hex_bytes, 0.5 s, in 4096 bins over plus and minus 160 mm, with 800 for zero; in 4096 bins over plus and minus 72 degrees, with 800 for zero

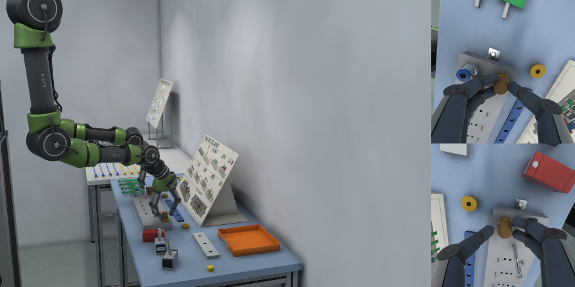R -182 593 1588, 0 100 0, -85 0 -53, 28, tips 0 -23 145, 12 22 147, -12 22 147. L -275 592 1890, 0 100 0, 85 0 52, 15, tips 0 15 145, 12 -17 147, -12 -16 146. Base. Camera 1453, 0 21 98, 100 0 0

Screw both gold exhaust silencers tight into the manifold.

800800800800800800C708008008008008008008008008008117F87F78077F92EBC678008668078007B98058007B4806800800800
